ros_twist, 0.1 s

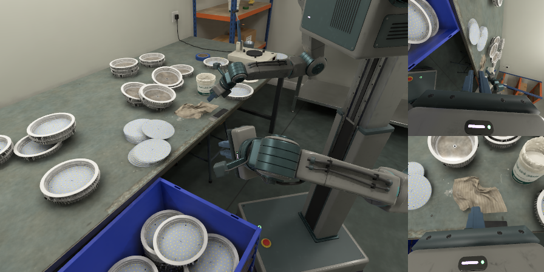R 380 -395 845, 46 -45 -77, -70 -71 0, 0. L 462 172 1003, 24 -83 -51, 10 -50 86, 12. Camera 607 657 1412, -15 -79 -59, -98 19 -1

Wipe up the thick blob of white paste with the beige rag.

right_twist: {linear: {x: 0.056, y: -0.071, z: -0.051}, angular: {x: 0.17, y: 0.29, z: 0.51}}
right_gripper: {position: 0.034}
left_twist: {linear: {x: 0.000, y: 0.000, z: 0.000}, angular: {x: 0.00, y: 0.00, z: 0.00}}
left_gripper: {position: 0.012}
